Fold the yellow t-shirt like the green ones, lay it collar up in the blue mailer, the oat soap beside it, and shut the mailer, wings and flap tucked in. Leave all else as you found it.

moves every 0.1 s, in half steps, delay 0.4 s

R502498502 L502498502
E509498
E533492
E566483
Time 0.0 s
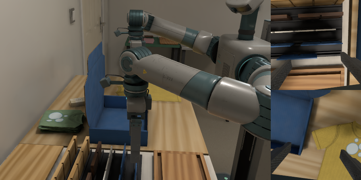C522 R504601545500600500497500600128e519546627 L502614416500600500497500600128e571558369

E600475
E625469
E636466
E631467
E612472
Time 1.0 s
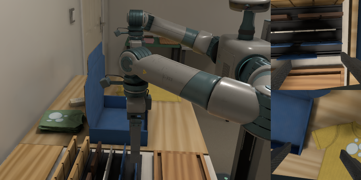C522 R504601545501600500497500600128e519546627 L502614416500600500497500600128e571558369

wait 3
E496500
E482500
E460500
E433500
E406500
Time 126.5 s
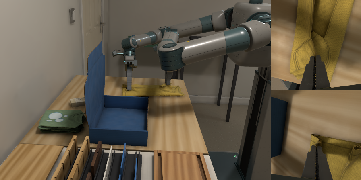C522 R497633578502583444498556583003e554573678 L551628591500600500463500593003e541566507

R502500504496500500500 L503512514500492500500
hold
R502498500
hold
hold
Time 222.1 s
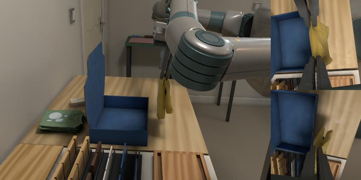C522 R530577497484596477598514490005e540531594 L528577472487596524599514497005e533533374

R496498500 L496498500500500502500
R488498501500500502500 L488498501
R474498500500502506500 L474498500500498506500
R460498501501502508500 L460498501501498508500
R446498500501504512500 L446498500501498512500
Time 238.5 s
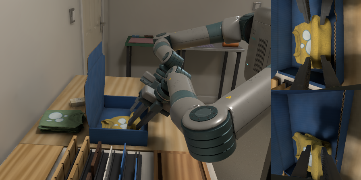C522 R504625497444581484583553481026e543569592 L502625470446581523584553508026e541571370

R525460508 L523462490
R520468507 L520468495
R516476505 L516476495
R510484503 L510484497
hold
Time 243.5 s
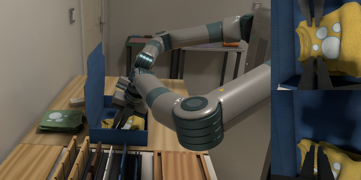C522 R485633497459589481591538485008e541567589 L483633472462590524592538503008e537568376

R502498504 L502498502
hold
hold
hold
L502500500
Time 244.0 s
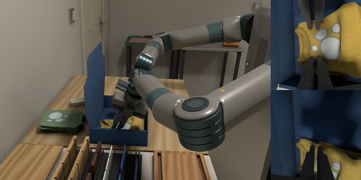C522 R485634495459589481591538485007e540568587 L483634472462589524592538503008e537569376

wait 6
R500500502 L500500500
R498500502 L498500500
R494500502 L494500500
R490500503 L490500501
R488498503 L488498501
R486498501 L486498501
R484496501 L486496501
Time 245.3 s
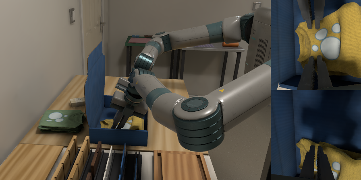C522 R484634495459589480591538485008e540568588 L483634472462589524592538503008e537569376

R484496501 L486496501
R486496503 L488496501
R490496503 L490496501
L494496500
hold
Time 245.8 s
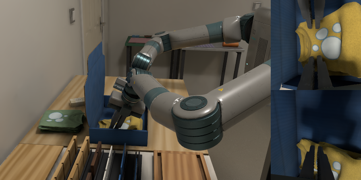C522 R482634495460589481591538485008e540567587 L481634472463590524593538503008e536568377

hold
hold
hold
R502496500 L502496500
R504492500500500498505 L504494500500502498505
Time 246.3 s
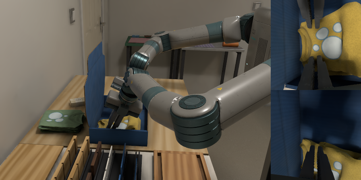C522 R480633496459589480591538485008e540567587 L478633472462590524592538503008e536568377

R508488495500498494500 L506488500500502494500
R512484493499498488500 L510484499499502490500
R516484493499496482500 L514484499499504482500
R520486495499494478505 L520488501498506476505
R522490499498494472500 L522492501498508472500
R524496500498492470504 L524496500498508470504
R526498500498492468500 L526496500498508470500
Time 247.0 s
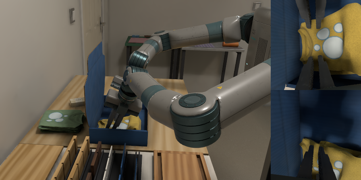C522 R480632495462590480592536485013e539566587 L479632472465590524593536502013e535567377

R526498498498492470503 L526498500500508470503
R524500498498494470500 L526500500498506470500
R522504499498494474500 L522504499498506472500
R518510499499494478500 L518510499499506478500
R514516501499496484500 L514514499499504484500
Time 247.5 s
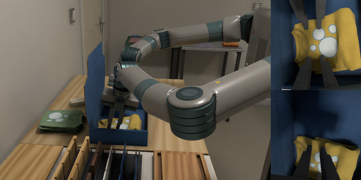C522 R484631495480596478598518490022e538563585 L483631472483596524598518498022e533564380

R510514499 L510514499
R508510499500498494500 L508510499500500494500
R506506500
R504502502
L502500502
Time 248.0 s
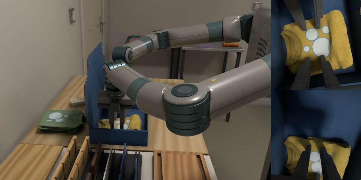C522 R488632494499597476600500494025e536564581 L487632471502597524600500493025e531564384

hold
hold
hold
R502500500 L502500500
R502502500 L502502500
R502504500 L502504500
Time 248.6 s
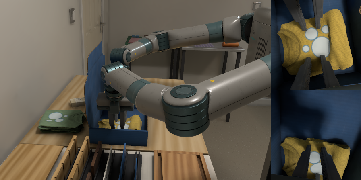C522 R489634494501597476600497495025e536564580 L487634471505597524600497493025e531565384

R502506502 L502506500
R502506502 L502506502
hold
L502504502
R502502500
R502498500 L502498500
hold
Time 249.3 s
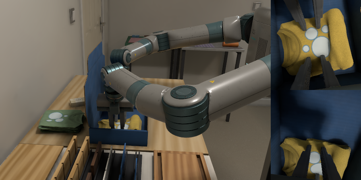C522 R489635494501597476600497495025e536565580 L487635471504597524600497493025e531565384

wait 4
R502500502
hold
hold
hold
R506500500500500498507 L504500502500500500507
R508500499500500498514 L508500499500502498514
R512500499500500496500 L512500499
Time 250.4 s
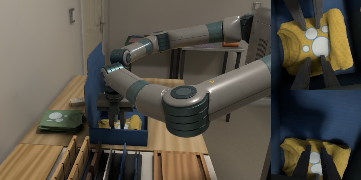C522 R489635494501597476600497495025e536565580 L487635471504597524600497493025e531565384

R512498499500500496507 L514500499500502496507
R514498501 L514498499
R512498501500498496507 L512498499500500496507
R512498501 L512498499500500496500
R512498499500498496507 L512498499500500496507
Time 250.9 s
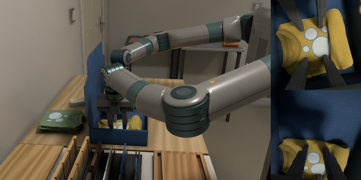C522 R490635494503597476600496495045e537565580 L488635471505597524600496492046e531565384

R514498499 L512498499500502496500
R514498499500500496507 L512496501500502496507
R514498499 L514496501
R512496501500500496507 L514496499500500498507
R512496501 L514498499500500498500
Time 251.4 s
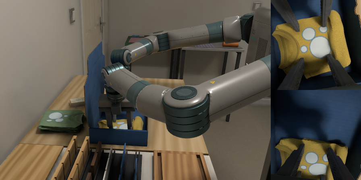C522 R492634494505597476600494495059e537565581 L490634471508597524599494492059e532565384

R512498501500500498507 L512498499500500498507
R512498499 L512498499
R514498499500500500507 L512498499500500500507
R514498499 L512498499
R512498499 L512498499
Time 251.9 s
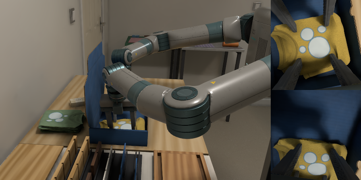C522 R494634494507597476600491496080e537565581 L492634471510597523599492491080e532566384

R508498501
R506498502
L504498502
hold
hold
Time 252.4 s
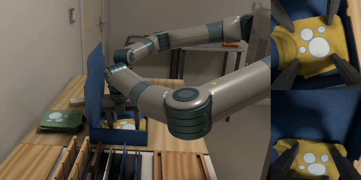C522 R496634494507597476600491496087e537565582 L494634470510597523599492491087e532566382

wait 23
R502500500500500502500
R502500500500500504500 L502500502500500504500
R502500500501502508500 L502500502501498508500
R502502500501502510500 L504502502501498510500
R502504500501502510500 L502504502501498510500
R502506500 L502506502
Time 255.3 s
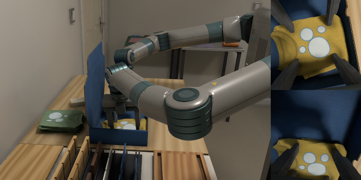C522 R496634494507597476600492496087e537565582 L495634471510597523599492491087e532566382

R500506500 L502508502500498504500
R500506500500500502500
hold
hold
hold
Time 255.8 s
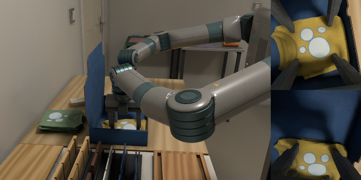C522 R496635494501597476600497494087e538566583 L495635471504597524600497493087e533566381

R500502500 L500504500
R498502500 L498502500
R492502501 L494502500
R488502501 L490502503
R486502501 L486502503
R484500503 L484502503
R484500503 L484502501
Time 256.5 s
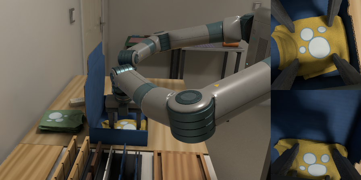C522 R496635494501597476600498494087e538566583 L495635471504597524600498493087e534567381

R484500503 L484502501
R488500501 L488500501
L492500501
R496500500
hold
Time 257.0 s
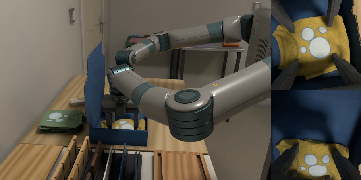C522 R493635494501597476600497494087e537566582 L492635471504597524600497493087e533567382

hold
hold
hold
hold
R498500500 L496502500498500502500
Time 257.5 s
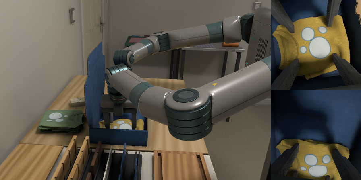C522 R492635494501597476600498494087e537566581 L490635471504597524600497493087e532567383

R496500500 L494502500
R492500501 L490502501
R492500501 L490500501500500502500
hold
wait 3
R500496500 L500498500
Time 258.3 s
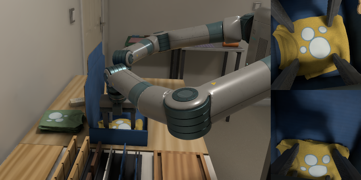C522 R491635494501597476600498494087e537566581 L489635471504597523600497493087e532566384

R502490500 L500492500
R502482502 L502482500
R504472502 L502472498
R504462504 L504462498
R506454504 L506454498
R513442515498502502500 L510448495e496472494
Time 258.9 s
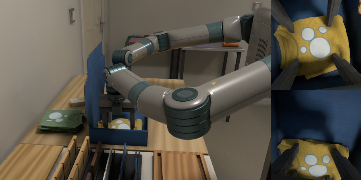C522 R490635494501597476600498494087e537565581 L489635471504597524600498493087e532566384

R520434527 L513442491e497464488
R529426538 L517436489500500502500e501464482
R533426544498500502500 L519432489
R530432554496498502500 L521432489
R526442564496496502504 L519432489500500502497
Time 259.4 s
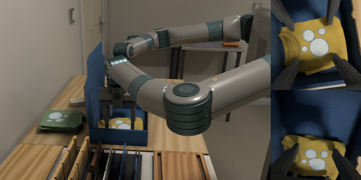C522 R491627495500597476600498494087e537562583 L489627470503597524600498493087e532563382

R521458579496494500500 L519436489
R518470589498492500504 L515438487498500502500
R517476597498490500500 L513444485496500500495
R515480599498490500503 L509446483494500500490
R515480601498490498500 L509450483
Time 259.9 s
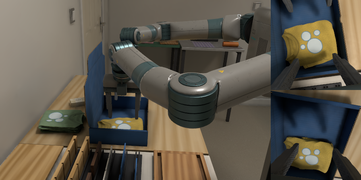C522 R496613506498597474600500495091e541555595 L493614468502597524600500493084e532555378

R515482601498490498500 L507450482494500500494
R515482601498490500500 L507450482494500500500
R515482599498490500504 L507450482494500500494
R513482599498490500500 L507452482494500500500
R509482598498488498500 L507452482494500498495
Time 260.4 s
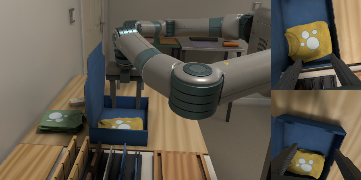C522 R499609526500596472600500501096e550553610 L495603465501598521600500493068e533549376

R500488592498486498500 L507452480494500500500
R492492587500484500503e526486526 L507450480494500500494
R485494581500482500500e517490517 L507452480494500500500e500464500
R483494581500480500500e511488511 L507450480494500500495
R483494579498480500500e511496509 L507450480494500500500
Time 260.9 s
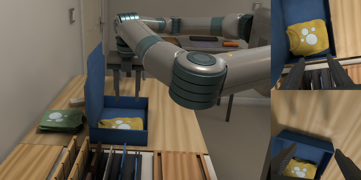C522 R501605546502595470600500509100e561551622 L496593461501599517600500493057e533543375

R483494581500480500503 L507452482494500500495
R483494575500482500500 L507456483494500500500
R486496565500484500500 L505460484
R489496549500488500500 L505468488496500500500
R494496534500492500500 L503478490
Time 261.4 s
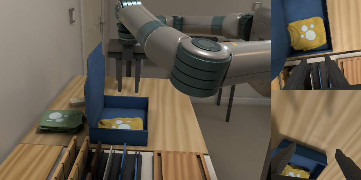C522 R498604563507595470598500522106e566549627 L497583457500599513600500493041e533536374

R497496518 L504486494
hold
hold
hold
hold
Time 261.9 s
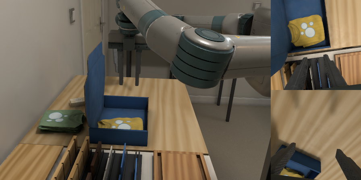C522 R495604574510595470595500531106e567549628 L497577455500599510600500493041e533531374

hold
R502498498500498500500
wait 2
R502498498
hold
R502498498
hold
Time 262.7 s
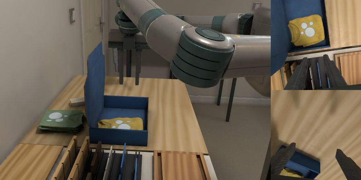C522 R495604575510595470595500532106e567549628 L497576455500599510600500493041e533531374

hold
R504498502 B500500501
R506498506500502500500 B500500503
R509498509 B500500505
R511498515500504500500 B500500507
R515498521500504500500 B500500508
R519498527500506500500 B500500510
R522498531500506500500 B500500512
R523496535500508500500 B500500514
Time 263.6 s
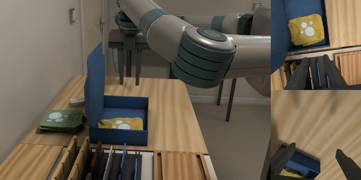C522 R495604575510595470595500532106e566549628 L497576454500599510600500494041e534531373

R527496539502508500500 B500500516
R529496543500508500500 B500500517
R532498548500508500500 B500500518
R534498552500510500500 B500500520
R537498557500510500500 B500500521
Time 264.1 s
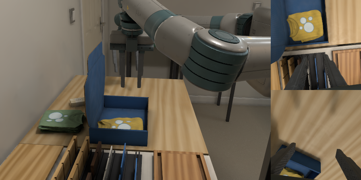C522 R494604574510595470595500533106e565549629 L499576448500599510600500498041e539531369

R540498557500512500500 B500500522
R541498560500512500500 B500500522
R542498561500512500500 B500500523
R543496564500512500500 B500500524
R544498565500512500500 B500500525
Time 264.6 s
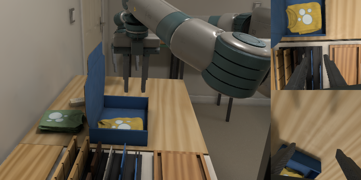C522 R494604573510595470594500533106e564548630 L502576437499599510600500505041e547531361

R542498566500512500500 B500500525
R543498567502514500500 B500500524
R544498568502514500500 B500500524
R543496567500514500500 B500500524
R542498565500512500500 B500500524
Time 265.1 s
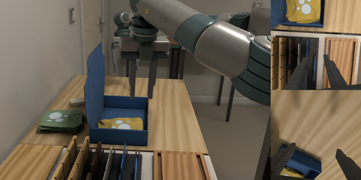C522 R494604573510595470594501533106e563547631 L507576424498599510599500514041e559531353

R541498564500512498500 B500500524
R541498561500512498500 B500500523
R539496559500510500500 B500500521
R537496556500510500500 B500500520
R536496554500510500500 B500500520
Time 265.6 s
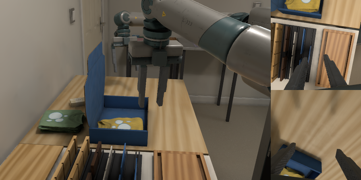C522 R494604573510595470594501533106e563545632 L513576412497599510597500523041e571531345

R535498550500510500500 B500500518
R532498546500508500500 B500500516
R528498543500508500500 B500500515
R525498538500508500500 B500500514
R524498534 B500500512
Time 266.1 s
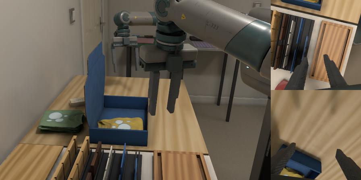C522 R494604573510595470594500533106e563542631 L519576401497599509595500531041e582531339

R521498529500506500500 B500500510
R517496523 B500500508
R512496518500504500500 B500500506
R510496513 B500500504
R508498507
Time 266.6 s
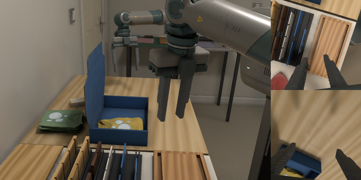C522 R494604574510595470594500533106e564540631 L524576394496599509593500536041e590531336

hold
hold
hold
R494498498
R482498497
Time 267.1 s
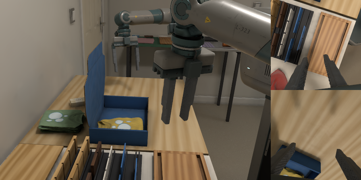C522 R494604574510595470595500532106e565538631 L525576392496599509593500538041e593531335

R459500494
R438502492
R418504490
R403506489
R394508490
R392508489
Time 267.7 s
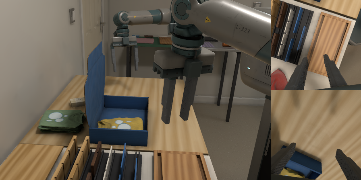C522 R492604574510595470595500532106e563539630 L526576392496599509593500538041e593531335

R392506489
R393506487
R402510480
R412512471
R424518459
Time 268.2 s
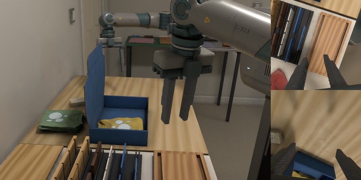C522 R472606573511595469595500533106e546545620 L525576392496600509593500538041e593531335

R434520450
R440522446
R444522445
R450520447
R454518453
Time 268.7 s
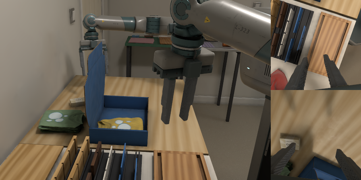C522 R452608568511594469595500532106e529549604 L525576392496599509593500538041e593531335

R466512462
R477508476
R488502487
hold
hold
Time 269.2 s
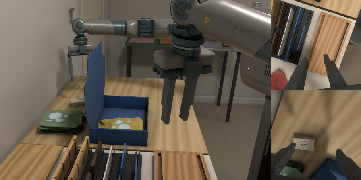C522 R441613558511595469595500532106e518551589 L525576392496599509593500538041e593531335

hold
hold
hold
hold
R505496498
hold
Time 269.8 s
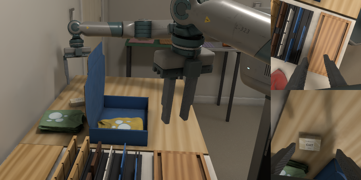C522 R437615555510595470595500532106e515551584 L525576392496599509593500538041e593531335

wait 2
R502500494
R502506490502500501500
R500516483502498501500
R498526478502496501500
R495536470502494501500
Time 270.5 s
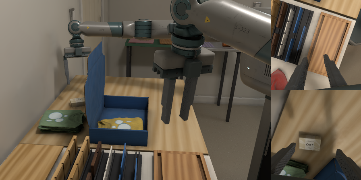C522 R437615555510595470595500532106e516551584 L525576392496599509593500538041e593531335

R493542465
R493546463502494501500
R495548465504496501497
R501550470
R505550476
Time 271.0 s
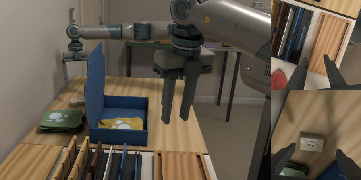C522 R436620551511595471594500534106e514553581 L525576392496599509593500538041e593531335

R507546481
R508542486
R506532490
R507520492
R506510496
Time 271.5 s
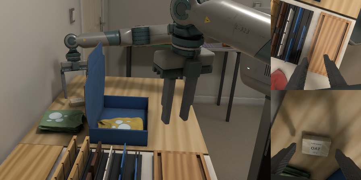C522 R435630545511596473593500536103e512558575 L525576392496599509593500538041e593531335

hold
hold
hold
R503496499500500500497
hold
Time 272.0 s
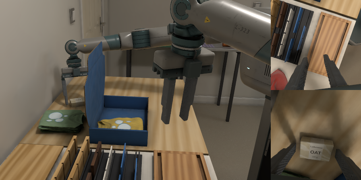C522 R436636543511596473593500536103e513561574 L525576392496599509593500538041e593531335

R503496499500500500497
hold
R504496500499500502497
hold
R504496500500500500497
hold
